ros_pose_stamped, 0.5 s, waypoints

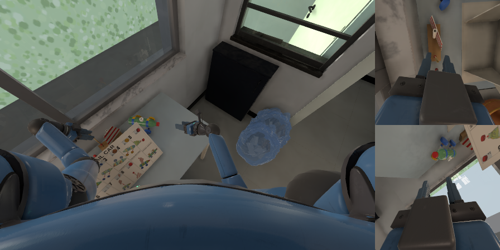R 492 33 211, 45 72 -53, -56 69 46, 44. L 442 566 193, 22 -34 -91, -82 -57 1, 32. Base. Camera 95 -1 941, 48 -1 -88, -2 -100 0
right_pose: {position: {x: 0.4917, y: 0.0333, z: 0.2111}, orientation: {x: -0.190, y: 0.853, z: 0.348, w: 0.339}}
right_gripper: {position: 0.0436}
left_pose: {position: {x: 0.4423, y: 0.5660, z: 0.1927}, orientation: {x: 0.866, y: -0.454, z: 0.183, w: 0.102}}
left_gripper: {position: 0.0318}
base: {forward: 0.0000, left: 0.0000, turn_left: 0.000}

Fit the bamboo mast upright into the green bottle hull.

right_pose: {position: {x: 0.4916, y: 0.0335, z: 0.2111}, orientation: {x: -0.191, y: 0.853, z: 0.348, w: 0.339}}
left_pose: {position: {x: 0.4428, y: 0.5652, z: 0.1919}, orientation: {x: 0.868, y: -0.450, z: 0.183, w: 0.101}}
left_gripper: {position: 0.0000}
base: {forward: -0.0001, left: 0.0001, turn_left: 0.000}
